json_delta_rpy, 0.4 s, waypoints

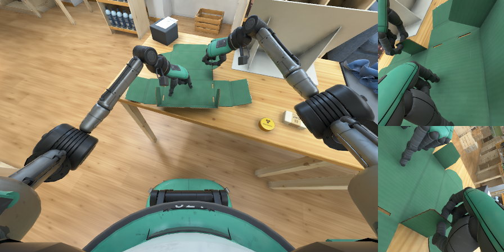R 698 -111 52, 32 0 -95, 16 99 5, 0, tips 19 40 103, 20 56 105, 6 45 63, -10 42 56, -22 42 51. L 575 34 14, 3 0 -100, -43 90 -1, 65, tips 13 9 124, 13 -97 126, 6 -45 63, -10 -42 56, -22 -42 51. Base. Head 0 50. Camera 166 0 458, 45 0 -89, 0 -100 0

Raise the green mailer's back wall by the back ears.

{"right": {"position": {"x": -15.6, "y": -3.1, "z": 5.3}, "rotation": {"roll": -0.5, "pitch": -1.3, "yaw": -0.3}, "thumb": {"thumb_x": 1.1, "thumb_y": 16.1, "thumb_z": -8.5}, "index": {"index_x": 2.7, "index_y": -16.1, "index_z": -9.0}, "middle": {"middle_x": 0.0, "middle_y": 0.0, "middle_z": -0.1}, "ring": {"ring_x": 0.3, "ring_y": -0.1, "ring_z": 0.0}, "little": {"little_x": 0.7, "little_y": -0.8, "little_z": 0.5}}, "left": {"position": {"x": -0.2, "y": 3.1, "z": -22.3}, "rotation": {"roll": 0.1, "pitch": 1.2, "yaw": -0.1}, "grip": 0.52, "thumb": {"thumb_x": 2.1, "thumb_y": -13.6, "thumb_z": 3.2}, "index": {"index_x": 1.6, "index_y": 8.4, "index_z": 2.1}, "middle": {"middle_x": 0.0, "middle_y": -0.2, "middle_z": 0.6}, "ring": {"ring_x": -0.2, "ring_y": -0.2, "ring_z": -0.2}, "little": {"little_x": 0.4, "little_y": 0.0, "little_z": -0.1}}, "base": {"forward": 0.5, "left": 0.0, "turn_left": 0.0}, "head": {"pan": 0.1, "tilt": 0.0}}
